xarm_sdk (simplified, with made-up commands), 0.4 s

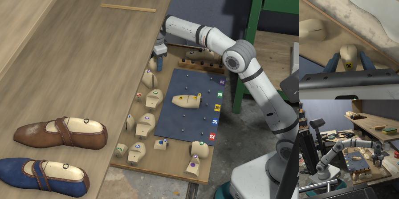R 656 277 31, 0 0 -100, 100 -4 0, 57. Base. Camera -676 995 1293, 64 -33 -70, -46 -89 0
arm.set_servo_cartesian([655.5, 277.3, 31.0, -179.9, 0.1, 87.9])
arm.set_gripper_position(444)
base.move(0.0, 0.0, 0.0)

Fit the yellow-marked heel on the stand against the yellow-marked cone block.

arm.set_servo_cartesian([655.9, 277.5, 26.3, -179.8, 0.2, 87.9])
arm.set_gripper_position(123)
